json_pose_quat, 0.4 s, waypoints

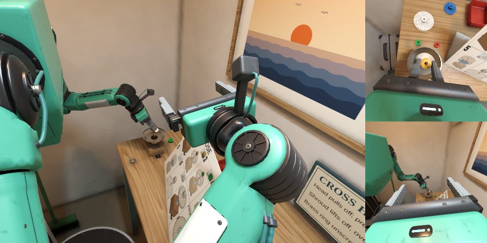R 387 -272 1395, 9 99 -7, 98 -8 17, 110. L 448 182 1015, 52 -3 -85, -7 -100 0, 27. Base. Camera 204 -585 1571, 39 74 -55, 90 -43 5
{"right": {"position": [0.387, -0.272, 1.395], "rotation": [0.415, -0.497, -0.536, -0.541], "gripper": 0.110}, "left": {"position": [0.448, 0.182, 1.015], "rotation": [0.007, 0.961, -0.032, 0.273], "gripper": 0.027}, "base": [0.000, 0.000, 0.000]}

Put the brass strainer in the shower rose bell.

{"right": {"rotation": [0.414, -0.497, -0.537, -0.541]}, "left": {"position": [0.448, 0.181, 1.004], "gripper": 0.018}}
